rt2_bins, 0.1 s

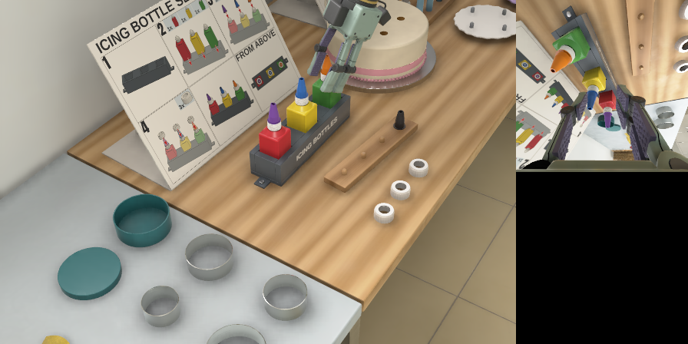R 700 172 163, 23 36 -90, -90 43 -5, 48. Base. Camera 176 1087 869, 45 -60 -66, -82 -56 -5

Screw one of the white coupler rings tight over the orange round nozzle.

0 112 126 122 116 127 148 152 128 128 128
